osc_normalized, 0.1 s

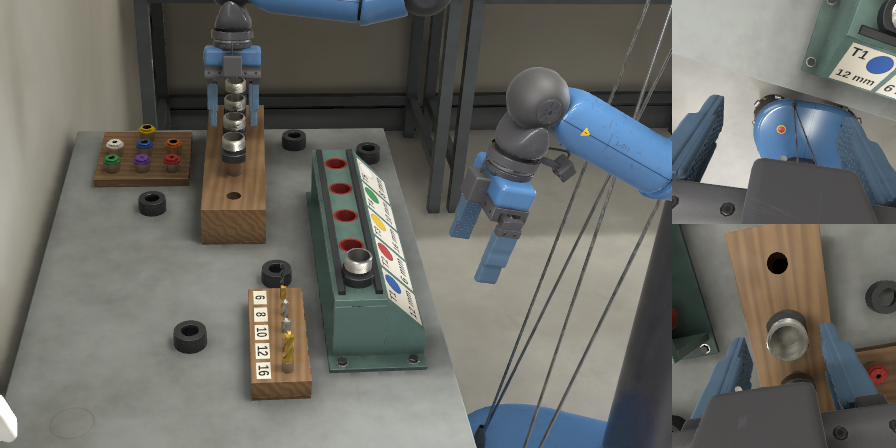R 640 -303 184, 4 26 -97, 99 -14 0, 58. L 384 216 233, 25 0 -97, 0 -100 0, 94. Base. Camera 805 1197 947, -19 -82 -54, -98 21 4

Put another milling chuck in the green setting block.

[0.001, 0.003, -0.029, 0.000, 0.000, 0.000, -0.23, 0.000, 0.000, 0.000, 0.000, 0.000, 0.000, -1.00, 0.000, 0.000, 0.000]
